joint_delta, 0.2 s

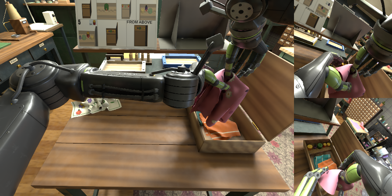R joints 139 39 -118 99 91 -99 103, 492 -254 326, 0 0 -100, 57 -82 0, 0, tips 12 33 123, 21 46 124, 7 48 126, -13 47 122, -28 49 109. L joints 98 5 -87 104 30 -64 153, 475 -210 310, 21 -89 -40, -97 -23 -1, 70, tips 15 -4 124, 21 -89 125, 4 -89 125, -13 -90 122, -27 -88 109. Torso joints 356. Base. Head 0 40. Camera 109 12 538, 76 -1 -65, 0 -100 1

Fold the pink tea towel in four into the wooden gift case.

R500500500500500500500500t506527489i498485493m498490494r500500500l500500500 L501499501497501501498500t500500500i500500500m500501500r500500500l499496498 B500500500
